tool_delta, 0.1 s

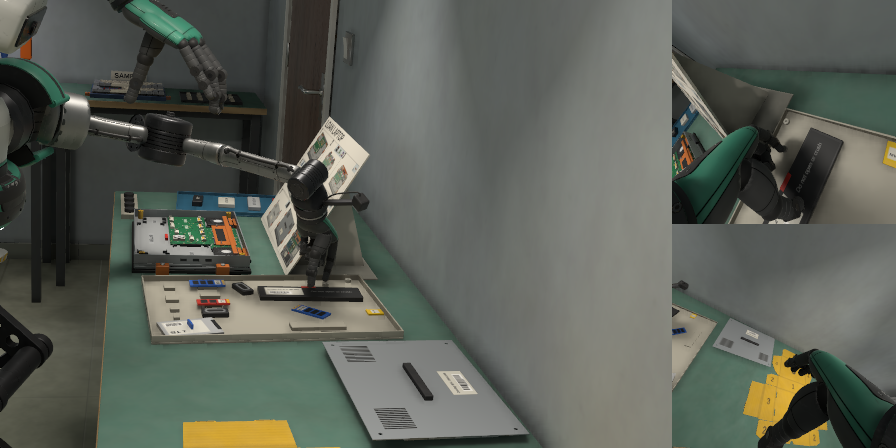R -201 215 1303, 0 100 0, 100 0 -7, 96, tips 15 -12 123, 21 106 124, 4 106 125, -13 107 122, -28 104 102. L 18 625 1799, -6 98 -16, -32 -18 -93, 47, tips 15 -4 124, 15 -89 124, 7 -43 74, -10 -40 66, -22 -39 59. Base. Camera 658, 2 27 96, 100 -8 0

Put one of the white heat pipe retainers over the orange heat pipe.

R500500500 L500499505500500500499t500500500i500500500m500500500r500500500l500500500 B500500500
